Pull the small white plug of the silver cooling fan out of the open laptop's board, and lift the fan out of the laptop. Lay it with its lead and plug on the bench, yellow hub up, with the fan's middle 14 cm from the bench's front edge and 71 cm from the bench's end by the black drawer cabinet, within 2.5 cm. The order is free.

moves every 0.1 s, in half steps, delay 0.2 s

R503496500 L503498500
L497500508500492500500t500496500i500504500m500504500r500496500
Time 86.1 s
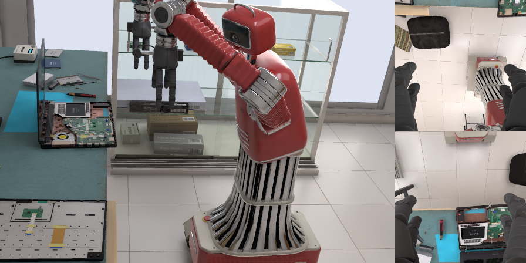C527 R460653702500600500517500401126t518426647i518574647m482574647r482426647e492612775 L488639592500600500483500599126t518574647i518426647m482426647r482574647e555618564

L489502521499482501500t500493500i500508500m500508500r500492500
L480504532497472503500t500490500i500510500m500510500r500490500
R501498501 L474508540497464503500t500490500i500510500m500510500r500490500e470496514
L472510544499460501500t500491500i500510500m500510500r500490500
R500498500 L472512544499460501500t500494500i500510500m500510500r500490500
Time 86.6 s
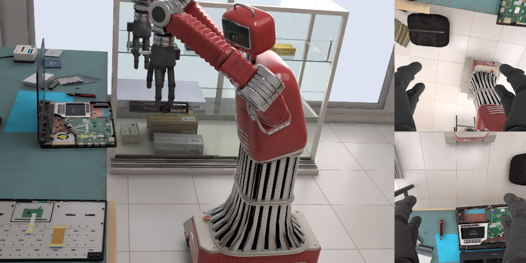C527 R460653702500600500517500401126t518426647i518574647m482574647r482426647e492611775 L483641599499600498462501593107t518561647i518439647m482439647r482561647e551617567

L472510544497460503500t500495500i500511500m500511500r500489500
L472512544497458503500t500494500i500511500m500511500r500489500
L472512544497458503500t500493500i500511500m500511500r500489500
L472514544497458503500t500492500i500511500m500511500r500489500
L474512543497460503500t500492500i500511500m500511500r500489500
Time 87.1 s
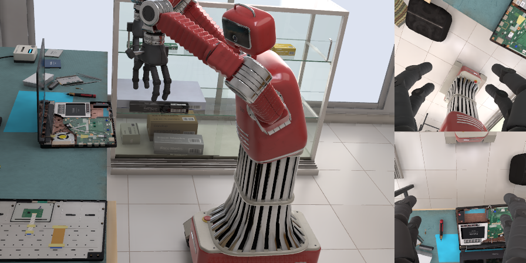C527 R460653702500600500517500401126t518426647i518574647m482574647r482426647e492611775 L476645608499600496434503575083t518552647i518453647m482453647r482547647e544613573

L471514543497460503500t500492500i500505500m500505500r500495500e476480536
L471514543497458503500t500492500i500504500m500504500r500496500e470488533
L472514544497458503500t500492500e463500528
L474516543498460504500t500499499i500506499m500506499r500494499
L473518541497460503500t500494499i500514498m500514498r500486498
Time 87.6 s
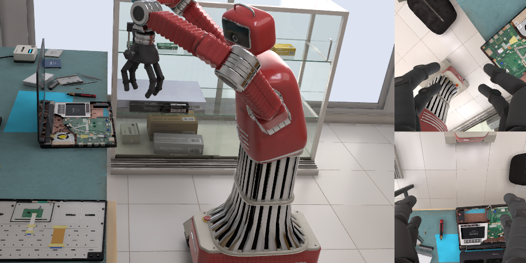C527 R460653702500600500517500401126t518426647i518574647m482574647r482426647e492611775 L468649620500600492410503544060t518539647i518463647m482463647r482537647e536610581

L473516541497460503500t500497500i500499500m500499500r500501500
L473516541497460503500i500496501m500496501r500504501
L474518543498458504500i500493501m500493501r500507501
L475518541497460503500
L475520538497462503500
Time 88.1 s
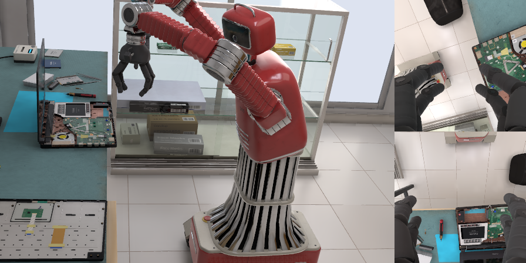C527 R460653702500600500517500401126t518426647i518574647m482574647r482426647e492611775 L461655631501599490400502508055t518536647i518465647m482465647r482535647e528609591

L476518536497464503500
L480516532499468501500e481496536
L485512528500472503500
L491508519500482503500
hold
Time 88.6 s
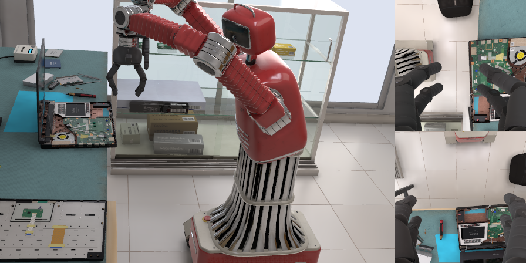C527 R460653702500600500517500401126t518426647i518574647m482574647r482426647e492612775 L455659638503599488402500482056t518536647i518464647m482464647r482536647e522608600

L500498503500498500500
hold
hold
R500504500e477532502 L501506499e492516491
R499522499e445584502 L499522499e477550478
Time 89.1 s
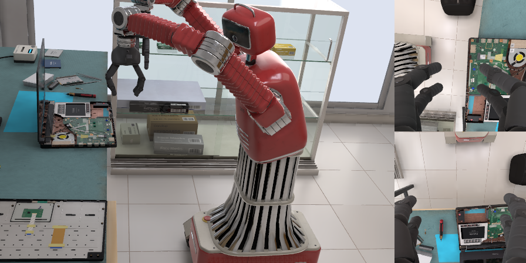C527 R460653702500600500517500401126t518426647i518574647m482574647r482426647e492612775 L454660640503599488402500478056t518536647i518464647m482464647r482536647e521608601

R497544500500500497500e424630496 L496544498500500497500e462582467
R494556500e424642488 L494556500e458596465
R500554500e438626486 L500554500e461598466
R504546502e462588491 L506544500e466588471
R506542500e477560499 L506540500e467586476
